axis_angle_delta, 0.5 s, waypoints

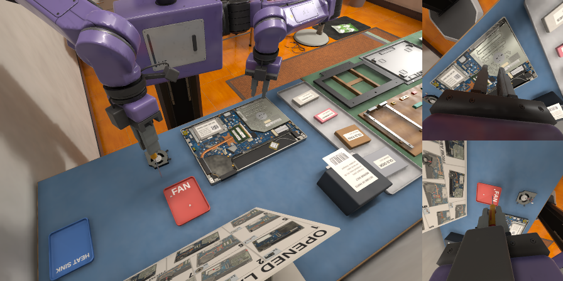R 529 -149 1022, 17 0 -98, -85 -50 -15, 16. L 351 210 923, -1 1 -100, 63 78 0, 23. Base. Camera 846 -97 1390, -60 16 -78, 31 95 -4

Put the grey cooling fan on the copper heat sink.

right position: 6.9 -10.2 4.3; rotation: -0.23 -0.32 0.92 20.6; gripper: 0.0
left position: -0.1 -16.2 -2.1; rotation: -0.01 -0.01 1.00 21.5; gripper: 1.9
base: 0.0 0.0 0.0
